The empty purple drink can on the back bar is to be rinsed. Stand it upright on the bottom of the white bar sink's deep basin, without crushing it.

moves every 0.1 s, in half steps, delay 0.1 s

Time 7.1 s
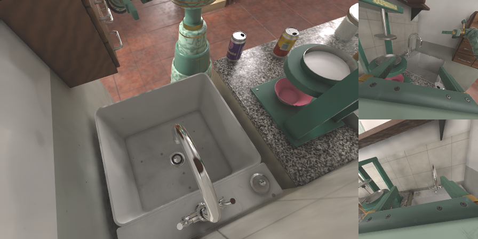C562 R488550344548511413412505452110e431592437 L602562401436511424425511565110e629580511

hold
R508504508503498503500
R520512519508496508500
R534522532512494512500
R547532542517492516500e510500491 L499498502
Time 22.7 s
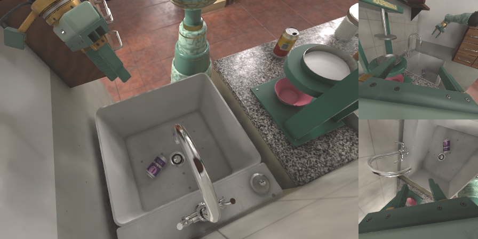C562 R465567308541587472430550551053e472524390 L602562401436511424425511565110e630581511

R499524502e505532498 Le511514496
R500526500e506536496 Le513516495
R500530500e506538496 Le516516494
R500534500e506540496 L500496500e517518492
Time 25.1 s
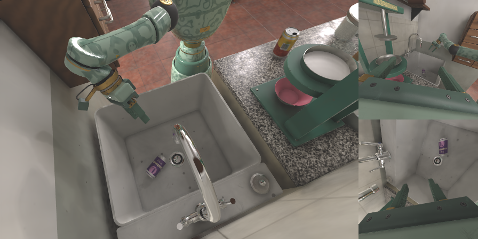C562 R465614308541587472430550551053e484579381 L602562401436512424425511565110e650602497

Re501514498
hold
hold
R499502502
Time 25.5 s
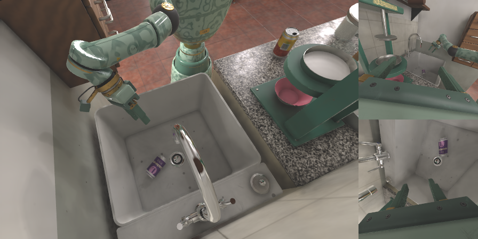C562 R465615308541587472430550551053e484580381 L602562401436512424425511565110e650603497

hold
R498502499500504500500
R494502499502508501500e501494498
R492502499504512500500e504486502
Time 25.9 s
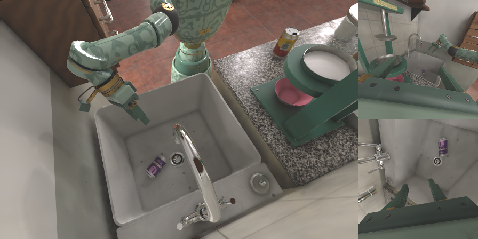C562 R464615308540587471431549553053e485580381 L602562401436511424425511565110e650603497

R490504498506516501500e506480502
R487506499507518503500e509472504
R487508501508520506500e513468506
R486510503509520508500e511466505
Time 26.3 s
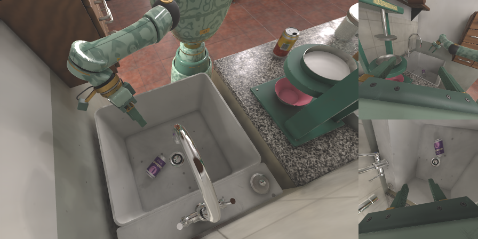C562 R462617307534589470438545565053e486574381 L602562401436511424425511565110e650603497

R486512503510520513500e511462505
R487512505508516517500e511460505
R488512508507512518500e513458510
R490508509508508523500e511458509
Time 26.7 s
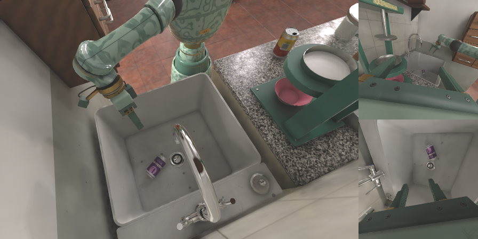C562 R459619308521594472443535575053e488565383 L602562401436511424425511565110e650603497

R493504506507502525500e510462511
R498500504502498525500e512460512
R499494502500494526500e515462515
R500490500500492526500e510466513
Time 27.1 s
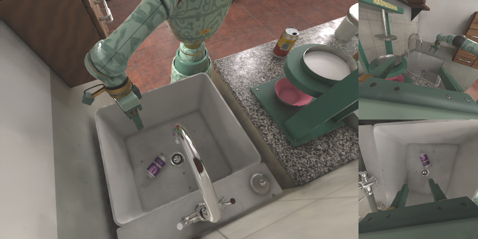C562 R458620308503597474437522575053e491557386 L602562401436511424425511565110e650603497

R502486494499490523500e506470511
R505486493496490520500e506474511 Le501504498
R507488494495490515500e508482508
R507488494497492512500e506488507
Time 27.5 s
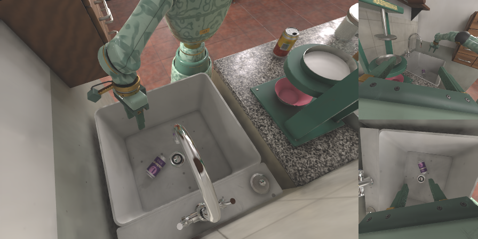C562 R460617307491595472429514569053e492551388 L602562401436511424425511565110e650603496

R501492498498496506500e503494503
R498496499499498502500e499496502
Re497494503
hold
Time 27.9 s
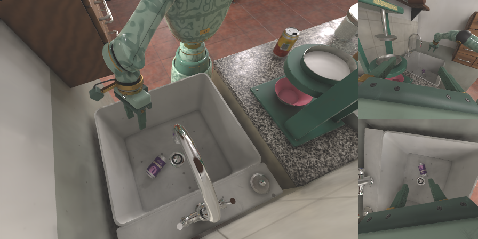C562 R460616306489595471427512567053e492550388 L602562401436512424425511565110e650603496

hold
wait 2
R499500502
R500504500e512518498 L499498502
R500512500e519536495 L499496502e504504495
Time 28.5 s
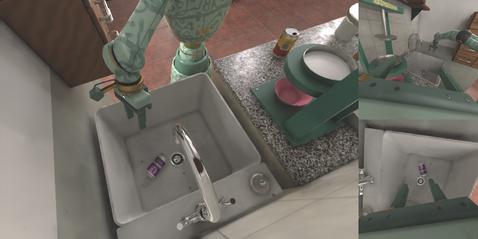C562 R460616306489595471427512568053e493551388 L602562401436511424425511565110e650603496

R500520500e522542494 Le507504494
R500524500e520544493 Le513498499
R500530500e521550492 Le516492503
R500534500e521554492 L499496502e518490503
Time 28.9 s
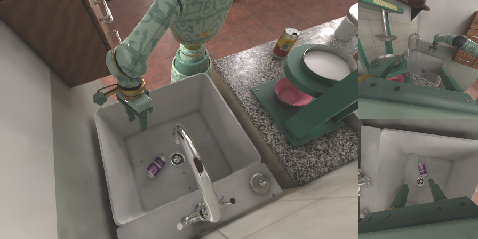C562 R460622306489595471427512567053e498561387 L602562401436512424425511565110e652603496

R497536501e522556490 Le518490503
R497538501e522560490 Le516490503
R500538500e522560490 Le514490504
R500540500e520560489 Le511492505
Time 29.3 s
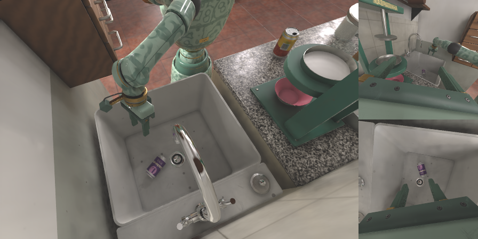C562 R460631306489595471427512567053e502574384 L602562401436512424425511565110e656600497

R499540502e520562489 Le509492504
R499536502e520560489 Le507496503
R499532502e518558488 Le507500499
R499528502e516554489 L500498500e505504498
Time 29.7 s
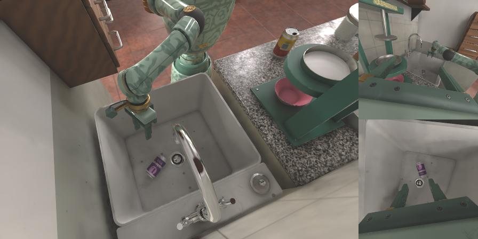C562 R460639306489595471427512567053e507588382 L602562401436512424425511565110e658599497

R497522501e513548490 Le503502499
R497516501e508540492 L499498502
R499510502e505534493 L499500502
R499504502e503526497
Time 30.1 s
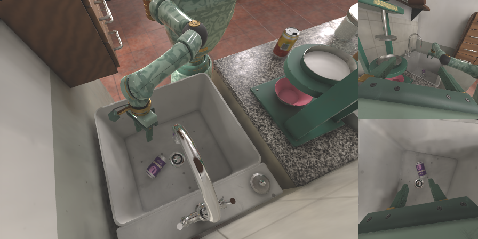C562 R460643306489595471427512567053e509597380 L602562401436512424425511565110e659600496

R499502502e501516498
L499500502
hold
hold
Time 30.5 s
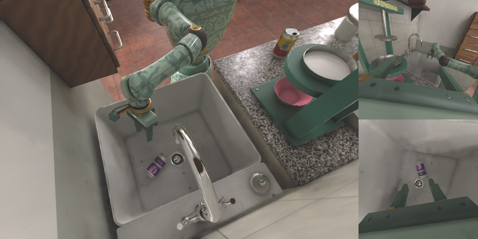C562 R460643306489595471427512567053e509599380 L602562401436512424425511565110e659600496

hold
R499498502 L500502500
R499496502e504504500 L500508500e500504504
Re506508496 L500516500e501512503
Re509510495 L501524498e503522499
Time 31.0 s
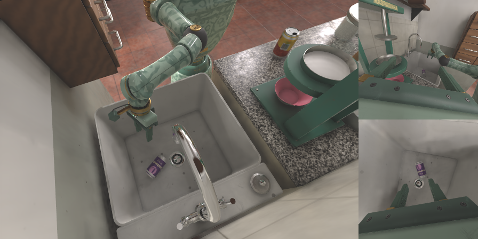C562 R460643306489595471427512567053e509600380 L602564401436512424425511565110e659601496

R500496500498500499500e509512493 L501528498e504528500
Re509514493 L500530500e504530500
Re508514491 L500536500e504534500
Re509518489 L499538502e504536500
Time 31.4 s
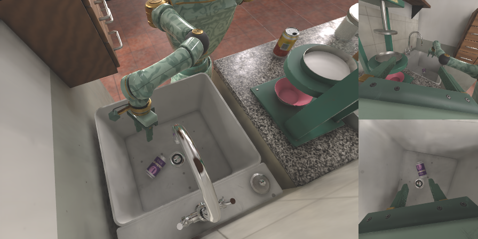C562 R460643306489595470427513567053e511602378 L603570400436512424425511565110e660608496

Re507520488 L499538502e504538500
Re507516490 L499534502e504534502
R499498502e507514490 L498532504e504530502
Re507516490 L498530504e504532500
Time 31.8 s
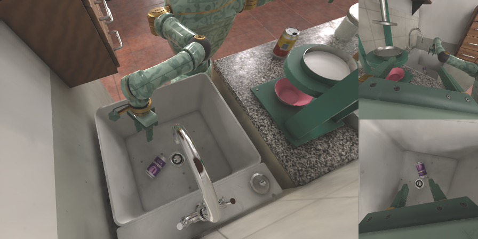C562 R460643306489595470427513567053e513606376 L603578400436512424425511565110e660614496

R500502500e504514491 L499526502e503528499
Re503510493 L497518503e502520501
R497500501 L496510505e502514501
L498504504e503506503
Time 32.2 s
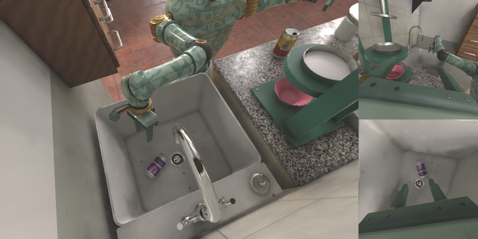C562 R460643306489595470427513567053e514609374 L602584401436512424425511565110e661620496

hold
hold
R499502502
hold
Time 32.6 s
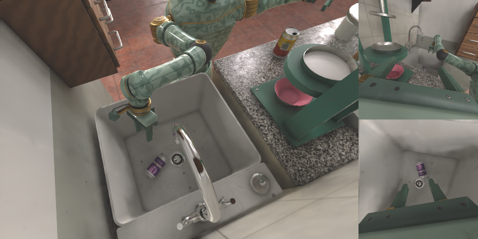C562 R460643306489595470427513567053e514609374 L602584401436512424425511565110e661620497

L499500502
R498504499
R491522496502502501500e495502496
R481550489506506501500e485504489
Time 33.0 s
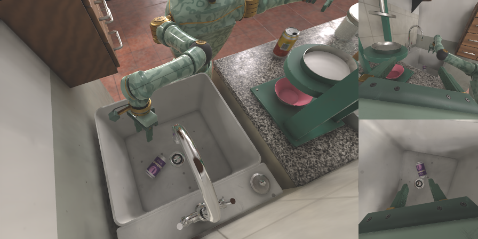C562 R459644306489595471427512567053e513609373 L602585401436512424425511565110e661620497

R470578483509508500500e473508482
R465602480508508501500e466512477
R467620479508506501500e462512477
R475630478506502502500e458516475
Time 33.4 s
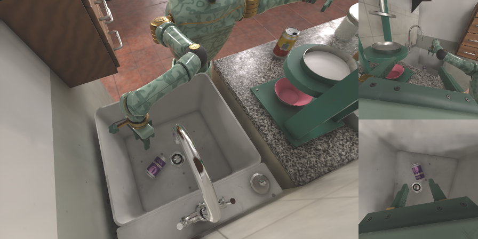C562 R454660302487596477431508572053e508611370 L602585401436512424425511565110e661620497

R484630478e456516477
R495622476499496502500e455516478
R507604473496494500500e456514481
R517584470489492500500e464508487
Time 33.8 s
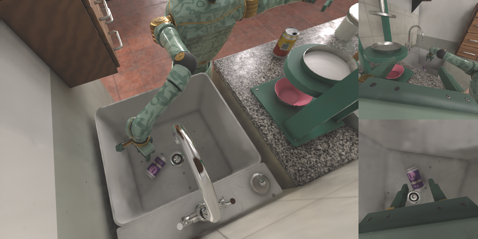C562 R450691296487597479430506571053e496615364 L602585401436512424425511565110e661621497

R520562474487494499500e472508490
R518540479490496498500e479506493
R511522485494496499500e486504496
R506508492496498500500
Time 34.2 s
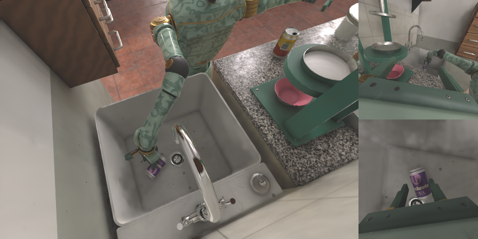C562 R454704291489595472428511568053e491617362 L602585401436512424425511565110e661621497

hold
R499500502
R499500502
R499500502500500500540
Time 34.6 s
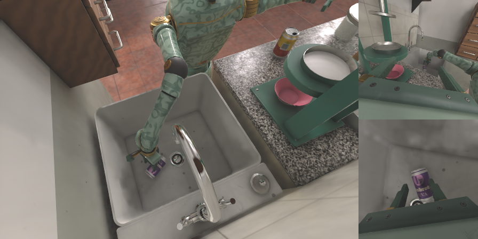C562 R454704290488595470427512567053e491617362 L602585401436512424425511565110e661620497

R500512500500500500540
R500528500500498500530
R501542498
R503546497e498544495
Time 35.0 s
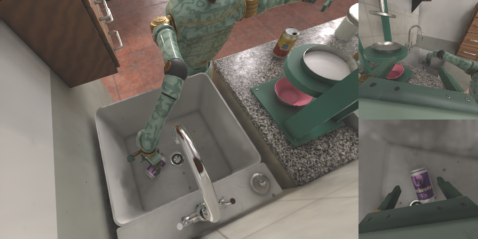C562 R454709290489595471427512567095e490621362 L602585401436512424425511565110e661620497

R503542499e502544496
R500530500500498500500e501534498
R500516500
hold
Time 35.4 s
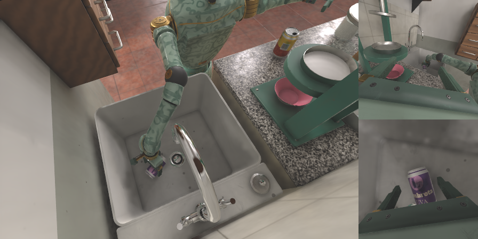C562 R455717290489595471426512566095e490628361 L602585401436512424425511565110e661621497

hold
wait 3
R500496500
hold
hold
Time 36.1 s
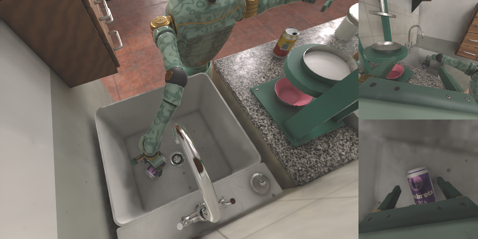C562 R455717290489595471426512566095e491628361 L602585401436512424425511565110e661621497

hold
R498518499
R497536497500502500497e496544500
R497540497e495546502
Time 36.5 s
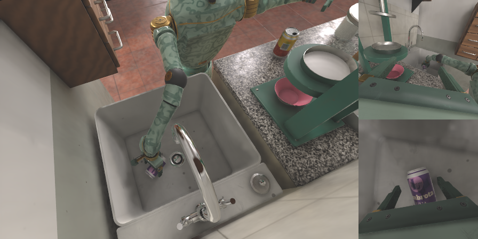C562 R455720289489595471426512567095e490630361 L602585401436512424425511565110e661621497

R500532496498500499497e490534502
R499524497e490526502
R498520499500500500497e495524502
L500500500
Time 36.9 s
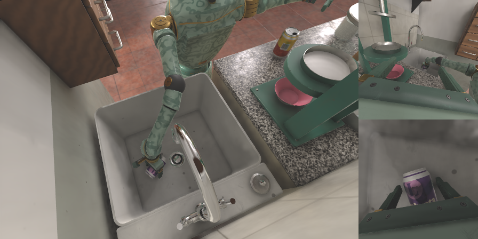C562 R455727289489595471427512567086e488640362 L602585401436512424425511565110e661621497

hold
hold
R499500502500500500497
R499500502500500500496
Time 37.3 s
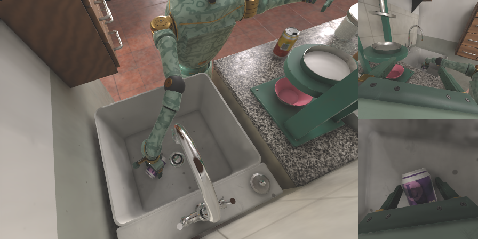C562 R455728289489595471427512567083e488640362 L602585401436512424425511565110e661621496

hold
R500498500498500499497
hold
R500498500500500500497
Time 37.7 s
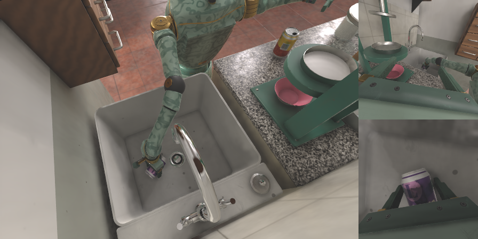C562 R455728289489595470427513567079e488640362 L602585401436512424425511565110e661621496

hold
R499498502500500500497
hold
R500498500500500500497
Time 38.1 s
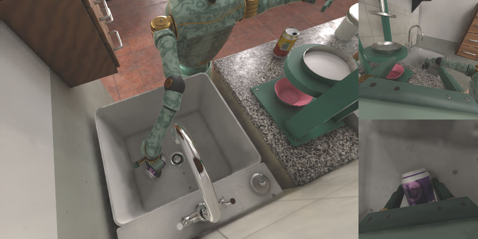C562 R455728289489595470427512567073e488640362 L602585401436512424425511565110e661621496

hold
R499500502500500500497
hold
R500500500500500500497
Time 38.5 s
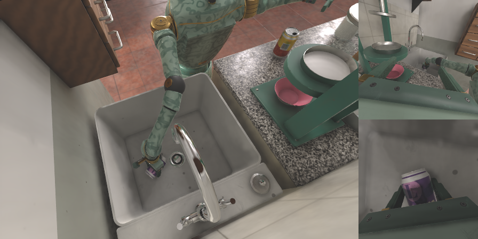C562 R455728289489595470427512567067e488640362 L602585401436512424425511565110e661621496

hold
hold
R499498502
hold
hold
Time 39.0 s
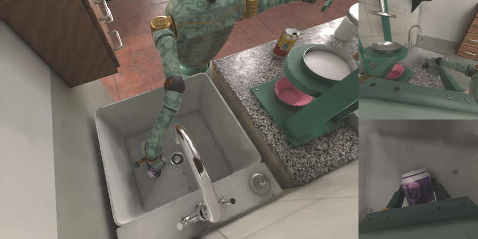C562 R455728289489595471427512567065e488640362 L602585401436512424425511565110e661621496

hold
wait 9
R500482500
R500462500
R501442503500502500500
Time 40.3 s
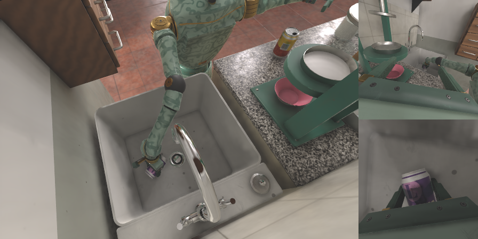C562 R455724288489595471427512567065e489637362 L602585401436512424425511565110e661621496

R501430503500504500500
R501418503500508500500
R503414503500510500500
R502422505500510500500e517446507
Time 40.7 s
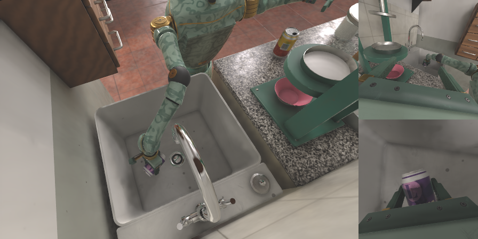C562 R455707289488595471430513570065e495625362 L602585401436512424425511565110e661621496

R502436505502508501500e510456507
R501452503502506501500
R499468502500504500500
R499482502
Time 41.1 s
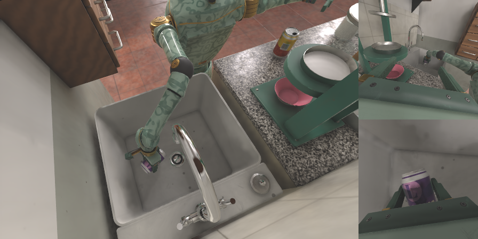C562 R455696289486595472434512574065e497617364 L602585401436512424425511565110e661620497

hold
hold
hold
R499480506
R499458513500502500500
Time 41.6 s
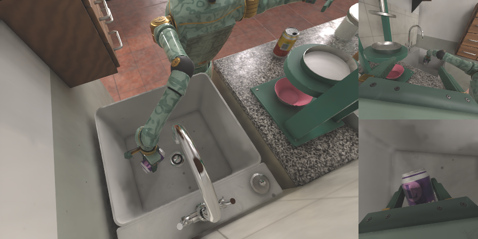C562 R455695290486595472434512574065e498616364 L602585401436512424425511565110e661620497

R500434520500504500500
R499420523500504500500
R499408528500504500500e516436524
R499404528502506501500e510434526
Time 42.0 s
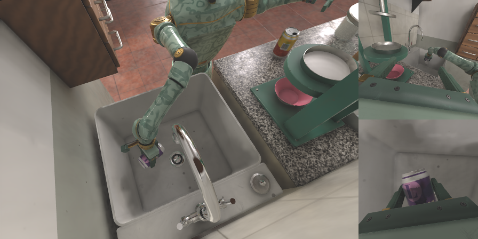C562 R455682293485595472436513575065e501608367 L602585401436512424425511565110e661620497

R500410526502506501500e509444525
R499424523e511458524
R499444517501502498500
R499464513501504498500
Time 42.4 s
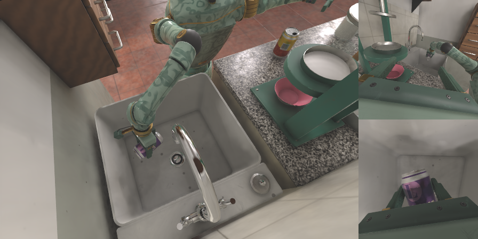C562 R455662299484595472438512578065e504594374 L602585401436512424425511565110e661621496

R498480506
hold
hold
hold
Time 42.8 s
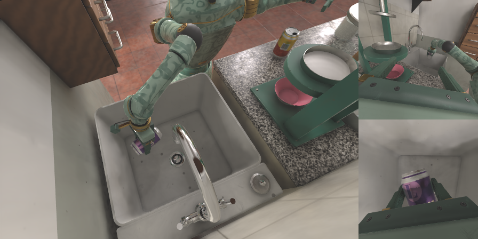C562 R455658300484595473439512579065e504593374 L602585401436512424425511565110e661621496

R499494502 L498494504497500501500
R499482502e508506501 L498482506e498486506
R498464504e512508503 L497468507e496470505
R498452504498500499500e508504506 L497454507e497462501
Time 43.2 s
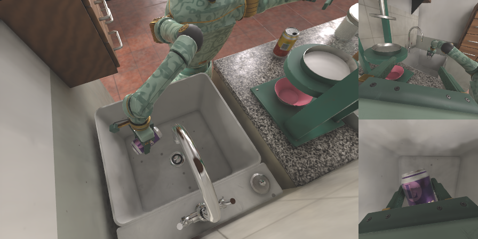C562 R455654301484595473439512579065e505594375 L602581402436511424425511565110e661617497

R499450502e501494507 L498450506e494460498
R498454499e495488507 L499454502e494460499
R497466501e493488506 L499464502498500499500e496468500
R499470502e493488506 L497470501e496472498
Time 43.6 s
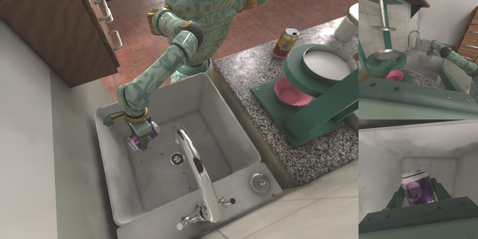C562 R455644301485595472440513579065e504592376 L602571403436510424425512565110e660609497

R499464502e492484508 L500466500e496468498
R497464501e491484507 L499464502e494468499
R498466499e491486507 L499466502e494470499
R501466498e491486507 L501466498e494468499
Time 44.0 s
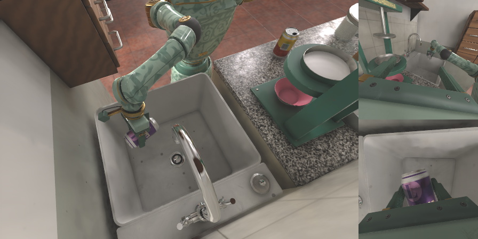C562 R455637301485595472440513579065e503589377 L602564403435510424425512565110e659604497

R500466500e491486507 L501468498e494468498
R499470502e489488506 L500470500e496472498
R498470499e487490505 L501468498502498501500e495472496
R498472499e486496503 L501472498e495472496
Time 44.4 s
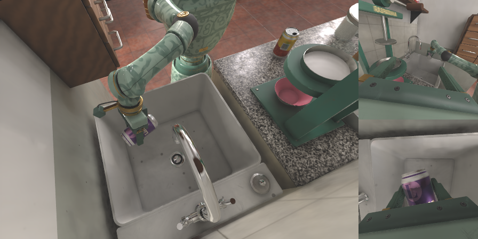C562 R455630301485595472439513579065e499585378 L602556402436510424425512565110e658596496

R500486500e488506503 L501484498503500499500e496478500
R501498498e493512501 L502496496
L501500498500500500500
hold
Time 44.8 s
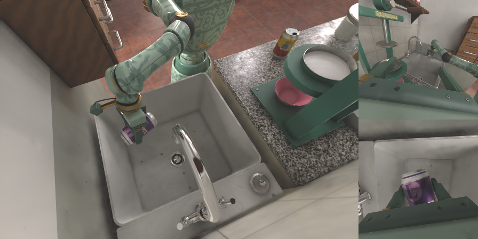C562 R455628301485595473439513579065e497586379 L602555401436512424425511565110e657593496

R500494500499500502500 L499496502
hold
R499496502500500500500 L498498504
R500492500
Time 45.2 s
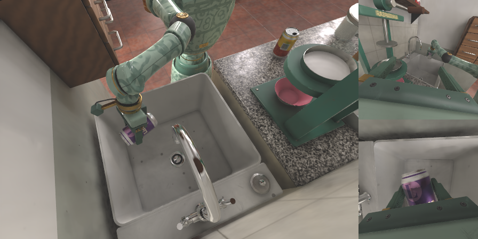C562 R455628300484595473439512578065e498587378 L602555401436511424425511565110e657593496

R499486502e496500500 Le499492508
R498478504e492498503 L499500502e496486514
R498474504e488490503 Le497482516
R499472502e487484505 Le497482518
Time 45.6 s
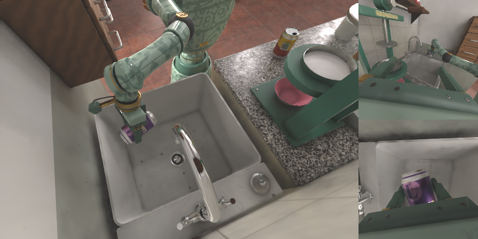C562 R455625300484595473439512579065e497587379 L602555401436511424425511565110e657592497

R500470500e484478506 Le495480517
R498464499e482472507 Le494476519
R497460501498500499500e482470507 L499500502e494472519
R499460502e482468507 Le494472519
